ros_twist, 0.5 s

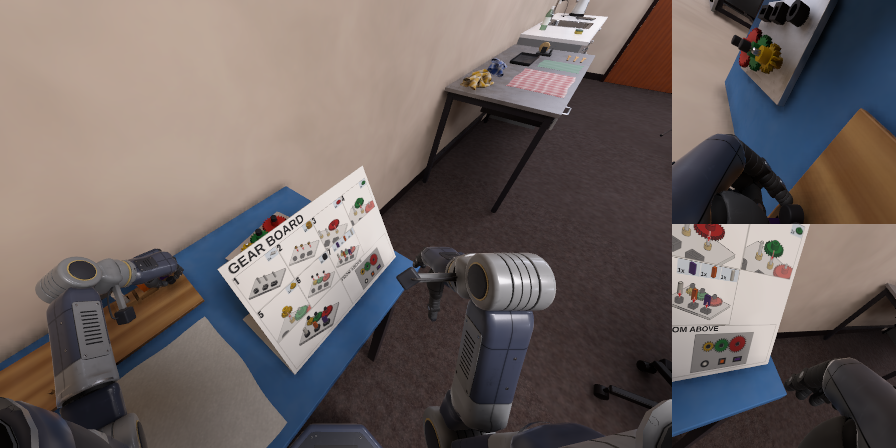R 387 -181 1010, 0 0 -100, 100 0 0, 96, tips 15 -12 123, 21 106 124, 4 106 125, -13 107 122, -28 104 102. L 488 451 872, 25 26 -93, -73 68 0, 6, tips 15 -32 124, 15 -62 125, 7 -44 66, -10 -41 59, -21 -40 54. Base. Head 0 46. Camera 113 1 1477, 70 0 -72, 0 -100 0

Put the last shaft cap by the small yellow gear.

right_twist: {linear: {x: 0.000, y: 0.000, z: 0.000}, angular: {x: 0.00, y: 0.00, z: 0.00}}
right_gripper: {position: 0.096}
right_thumb: {thumb_x: 0.000, thumb_y: 0.000, thumb_z: 0.000}
right_index: {index_x: 0.000, index_y: 0.000, index_z: 0.000}
right_middle: {middle_x: 0.000, middle_y: 0.000, middle_z: 0.000}
right_ring: {ring_x: 0.000, ring_y: 0.000, ring_z: 0.000}
right_little: {little_x: 0.000, little_y: 0.000, little_z: 0.000}
left_twist: {linear: {x: 0.013, y: -0.074, z: 0.106}, angular: {x: 0.00, y: 0.02, z: -0.06}}
left_gripper: {position: 0.000}
left_thumb: {thumb_x: 0.000, thumb_y: 0.000, thumb_z: 0.000}
left_index: {index_x: 0.000, index_y: 0.000, index_z: 0.000}
left_middle: {middle_x: 0.000, middle_y: 0.000, middle_z: 0.000}
left_ring: {ring_x: 0.000, ring_y: 0.000, ring_z: 0.000}
left_little: {little_x: 0.000, little_y: 0.000, little_z: 0.000}
cmd_vel: {linear: {x: 0.000, y: 0.000}, angular: {z: 0.000}}
head: {pan: 0.00, tilt: 0.00}
